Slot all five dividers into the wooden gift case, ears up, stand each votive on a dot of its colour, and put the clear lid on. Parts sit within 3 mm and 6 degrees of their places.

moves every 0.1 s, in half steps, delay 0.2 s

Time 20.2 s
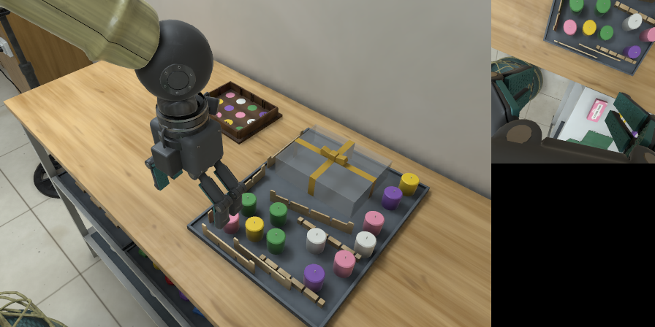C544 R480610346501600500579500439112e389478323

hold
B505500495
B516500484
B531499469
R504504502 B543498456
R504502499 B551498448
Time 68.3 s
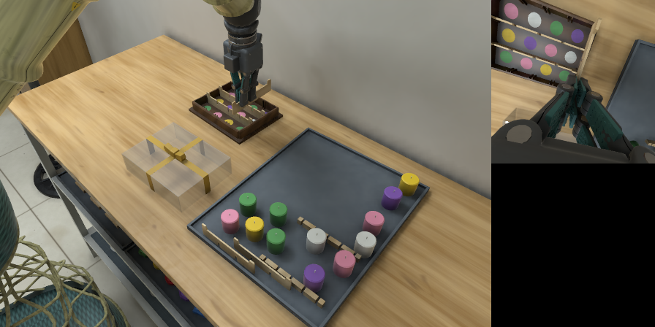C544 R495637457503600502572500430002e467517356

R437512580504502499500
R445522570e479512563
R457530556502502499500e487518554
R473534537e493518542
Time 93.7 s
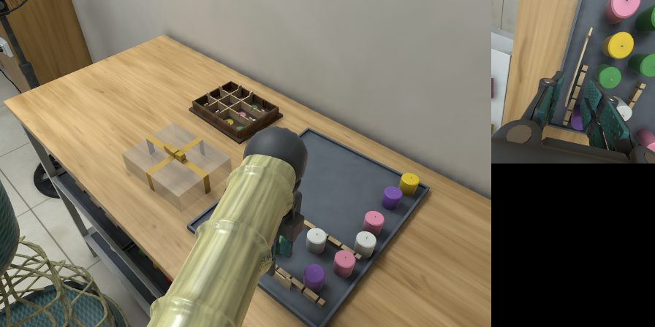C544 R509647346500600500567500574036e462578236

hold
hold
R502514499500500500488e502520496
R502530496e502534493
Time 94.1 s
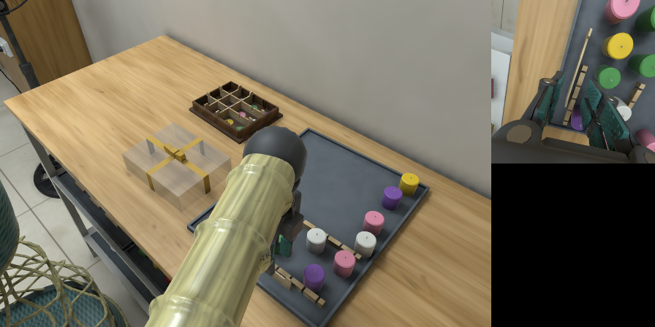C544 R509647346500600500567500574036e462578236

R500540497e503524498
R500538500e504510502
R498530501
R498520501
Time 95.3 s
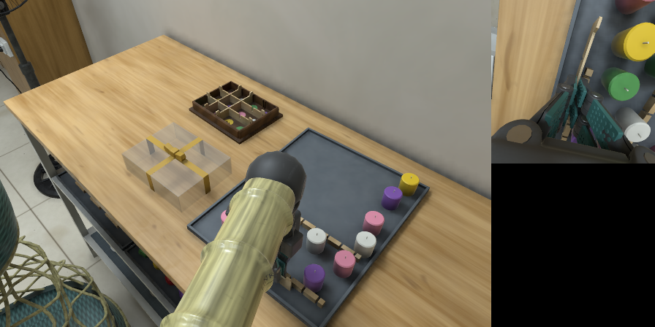C544 R510658346500600500567500574002e463583236

hold
hold
R498498501
R497496502
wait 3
R498476501
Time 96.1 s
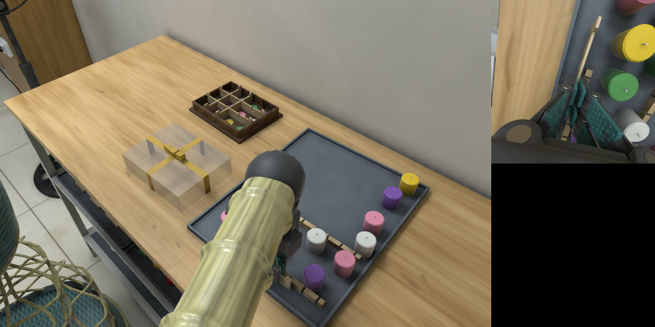C544 R509658346500600500567500574002e463583236

R500450503
R498426507499502498500e498488501
R496416515500506500500e503484508
R494420536500514500500e514456527
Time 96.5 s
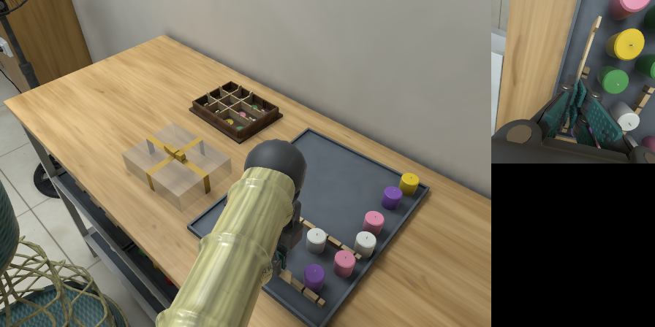C544 R509651346500600501567500574002e463583235

R492432558500522500500e524426547
R488450575500530500500e528414559
R487466584503534500500
R487478587503536500500
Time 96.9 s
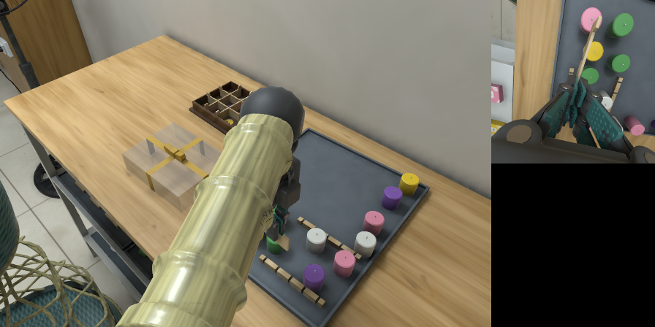C544 R508635355501600500576499565002e466573241

R488488585503536500500
R488494585503534500500
R487498584504534499500
R487498584504534499500
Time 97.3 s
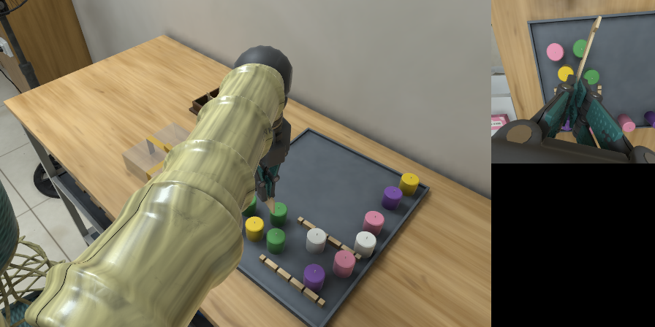C544 R505630374500600501591499542002e472555257

R487500587504536499500
R488500588503536500500
R488500588503536500500
R488498588503536498500
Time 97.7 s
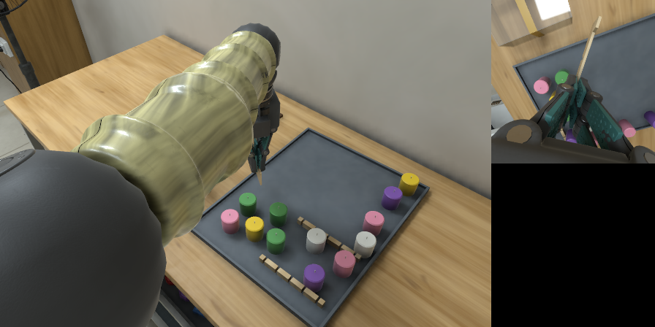C544 R502630393501600503599499517002e476542276

R487500587503536498500e508466589
R488500585503536500500e508474586
R488502585503536500500e505474588
R489500587504536499500e499472590
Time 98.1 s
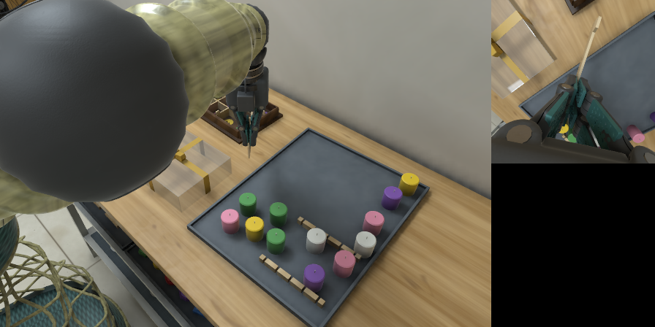C544 R499630412502600503599498490002e478532296

R488500588503536498500e496476590
R488498588502536499500
R488502585503534500500
R488506585504534499500
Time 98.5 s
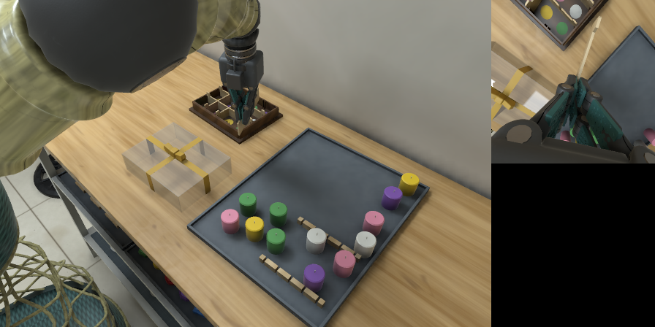C544 R497630431503600504593498463002e478526317

R489510587503536498500e489492590
R488518585502534499500
R490530584503532500500
R490542571504524499500
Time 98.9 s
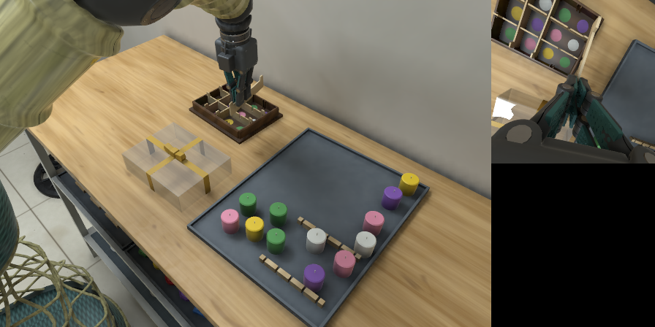C544 R494632450504600504580499440002e476523338

R493550555503514498500e500520564
R495548531502508499500e506524542
R499544513
R500526503
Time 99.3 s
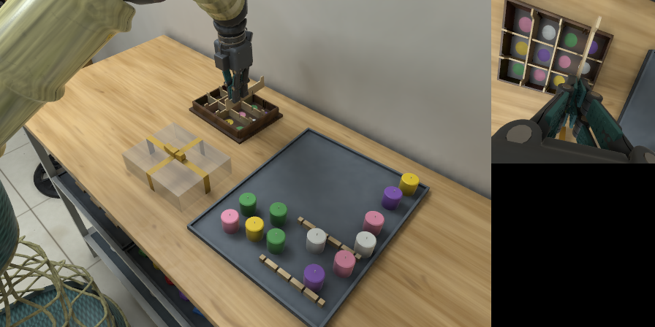C544 R492641464505600505570500428002e474526356

R500508500
hold
hold
hold
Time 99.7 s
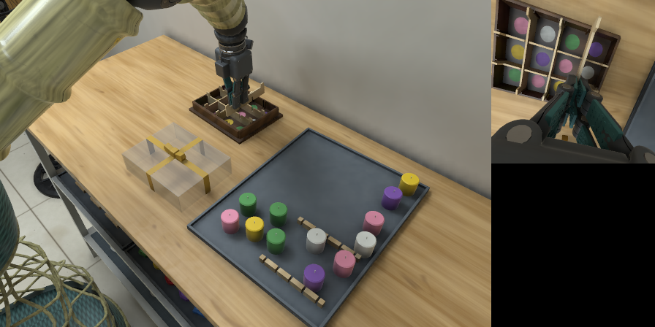C544 R492646465505600505569500428002e475528360

hold
R498502501
R500506500
R502510499
R502510499
R500510500501500502500
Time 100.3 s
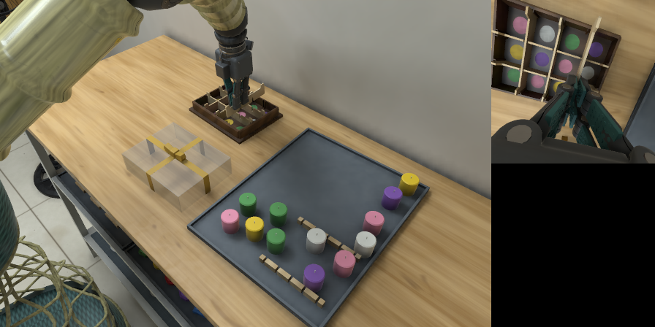C544 R492647465505600505569500428002e475529360

R500510500
R500510500
R498510501
R498508501
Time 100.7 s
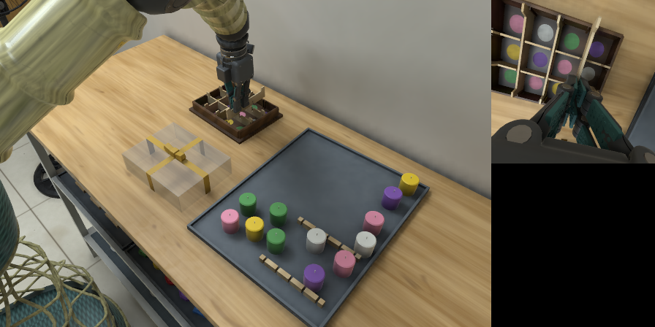C544 R492649465504600506569501428002e476530360

R497504500
R498502497
R498502497
hold
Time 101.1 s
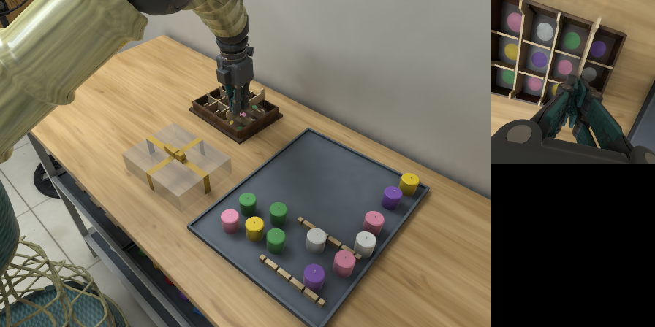C544 R492651465504600506569501428002e476530361

R497500500498500501500
R498502501497500502500
R498502501495500504500
R501504502496500505500
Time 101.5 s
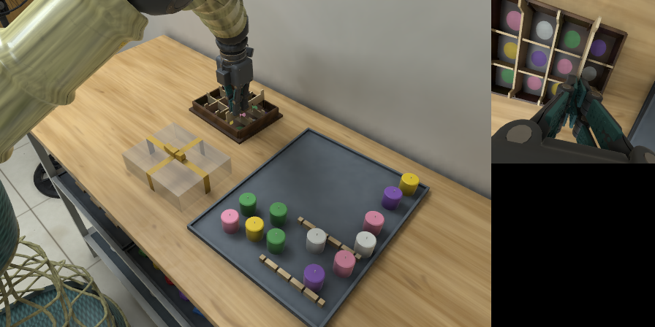C544 R492651465504600505569501428002e476530361

R501504502496500505500
R501504502497500502500
R501506502498500501500
R500510500498500501500
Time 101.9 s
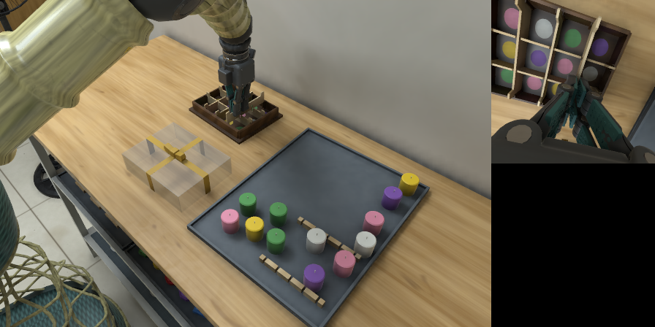C544 R492652465501600502569501428002e477533362

R500512500
R500512500e508512501
R500510500
R500510500
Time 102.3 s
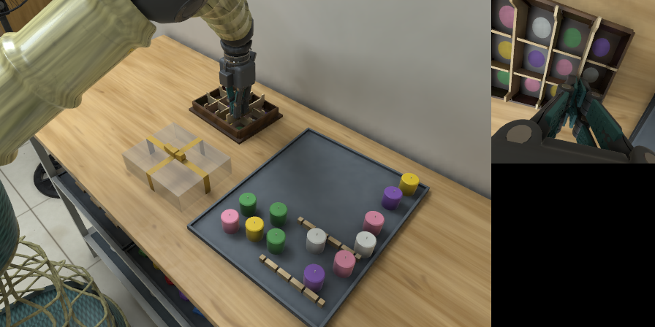C544 R492654465500600501569501428002e477534363

R498508501
R498506501
R500506500
R500506500
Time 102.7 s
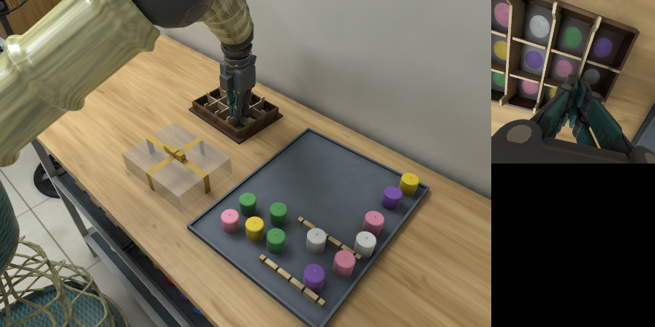C544 R492657465500600501569501428002e478536364

R498506501
R498506501
hold
hold
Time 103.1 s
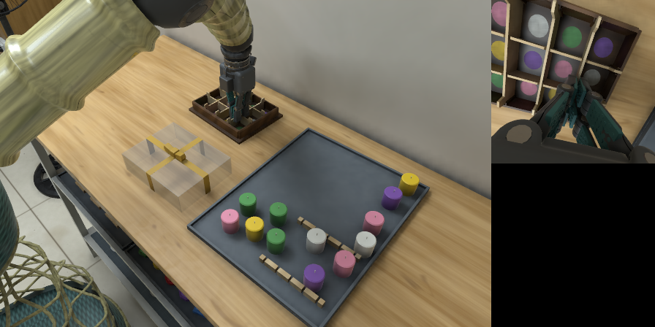C544 R492657465501600501569501428002e478536364

R500500500500500500500
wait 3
R500500500500500500510
hold
hold
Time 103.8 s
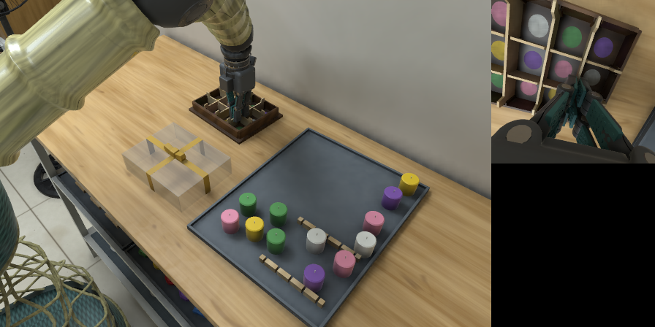C544 R492657465501600501569501428002e478536364

hold
R498498501
R498480501
R499460498498498501538
R507442485
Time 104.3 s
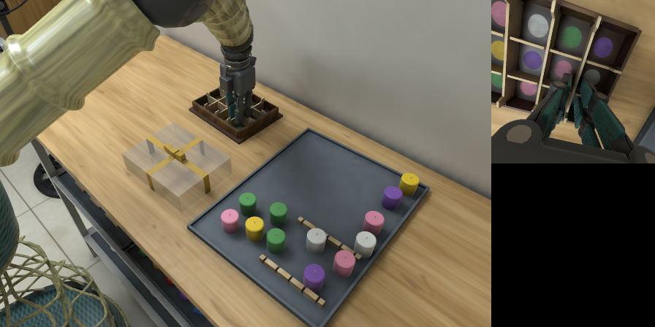C544 R492658465501600501569501428016e478536364

R514436468500496500500e501476447
R525442442500488500500
R533458419500480500500
R540474409500476500500e515498402
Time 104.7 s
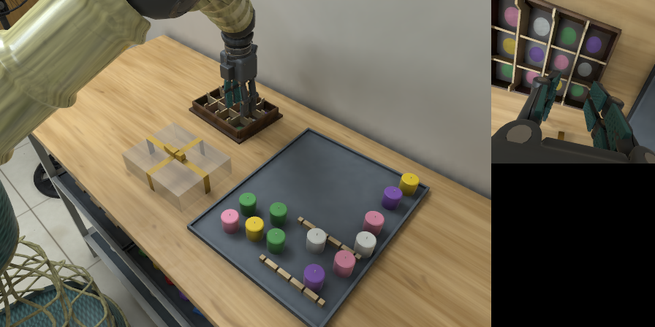C544 R494646462500600501570500429054e477531357

R541484403498474501500e517508398
R541494403498474501500e515512402
R541498403498474501500e514516403
R541500403498474501500e509518404
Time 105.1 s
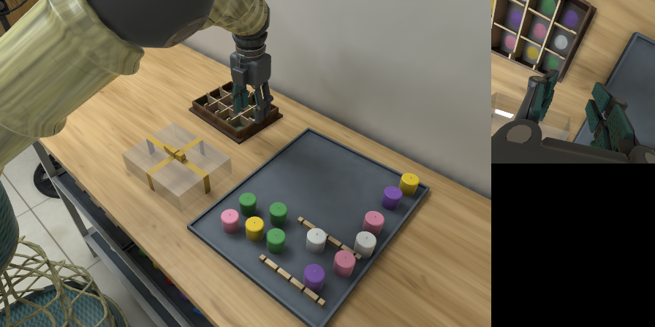C544 R502639443500600501582501442054e480529336

R541498403500474500500e505520405
R541500403499474498500e502522407
R542500405497474500500e500526408
R541500403497474500500e497528411
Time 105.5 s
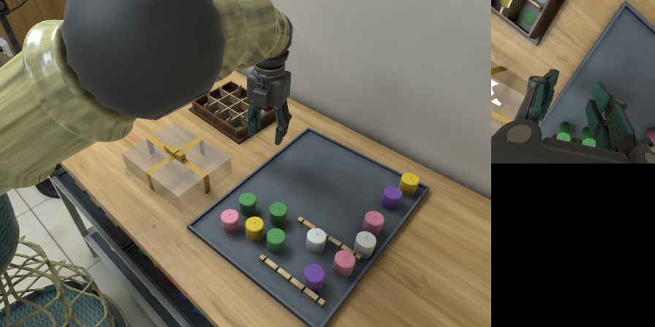C544 R511639421500600501592501460054e483533314

R541500403498474501500e492528411
R541498403500474500500e491532413
R542498405499474498500e487534415
R542500402497474500500e485536419
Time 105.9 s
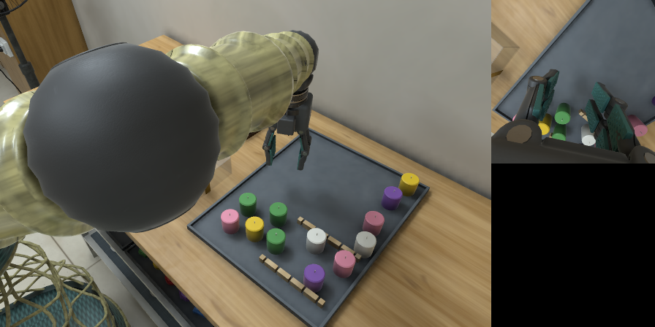C544 R521639400500600501598501479054e482540294

R542500405497474500500e483536423
R542500405499474498500e482538424
R541500403499474498500e480542425
R541504403498476501500e480544433
